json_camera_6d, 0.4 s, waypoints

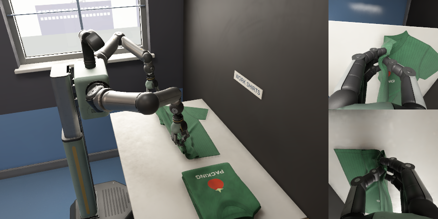R 97 186 1594, 14 85 51, -95 25 -17, 2, tips 0 -6 142, 23 2 142, 0 14 146, -23 6 144. L -79 -94 2098, 12 85 52, 96 -24 16, 2, tips 0 7 142, 23 -2 143, 0 -13 147, -23 -4 144. Base. Camera 1874, -2 -87 -49
{"right": {"position": [0.097, 0.186, 1.594], "rotation": [0.270, 0.464, -0.843, -0.953, 0.254, -0.166], "gripper": 0.002, "thumb": [0.000, -0.006, 0.142], "index": [0.023, 0.002, 0.142], "middle": [0.000, 0.014, 0.146], "ring": [-0.023, 0.006, 0.144]}, "left": {"position": [-0.079, -0.094, 2.098], "rotation": [-0.262, -0.477, 0.839, 0.958, -0.235, 0.165], "gripper": 0.002, "thumb": [0.000, 0.007, 0.142], "index": [0.023, -0.002, 0.143], "middle": [0.000, -0.013, 0.147], "ring": [-0.023, -0.004, 0.144]}, "base": [0.000, 0.000, 0.000]}

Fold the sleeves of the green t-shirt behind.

{"right": {"position": [0.091, 0.191, 1.595], "rotation": [0.270, 0.462, -0.845, -0.951, 0.263, -0.160], "gripper": 0.000, "thumb": [0.000, 0.010, 0.133], "index": [0.023, 0.000, 0.142], "middle": [0.000, -0.001, 0.141], "ring": [-0.023, 0.000, 0.142]}, "left": {"position": [-0.085, -0.089, 2.099], "rotation": [-0.262, -0.471, 0.842, 0.957, -0.239, 0.164], "gripper": 0.000, "thumb": [0.000, -0.010, 0.132], "index": [0.023, 0.001, 0.141], "middle": [0.000, 0.003, 0.141], "ring": [-0.023, 0.002, 0.141]}, "base": [0.000, 0.000, 0.000]}
